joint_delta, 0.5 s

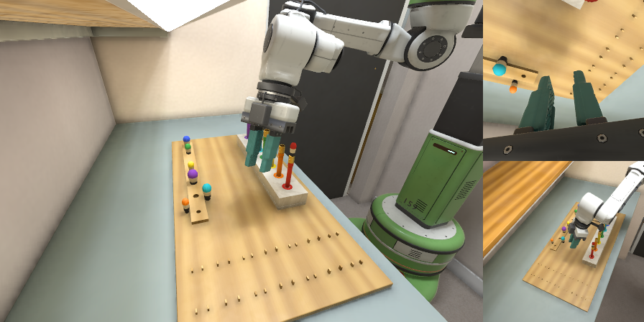R joints 31 100 -98 110 84 -65 46, 890 181 1067, 25 20 -95, -58 81 1, 26. Torso joints 462. Camera 1030 531 1293, -24 -83 -51, -96 28 1

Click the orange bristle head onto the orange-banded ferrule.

R454417484257511585234504 T499
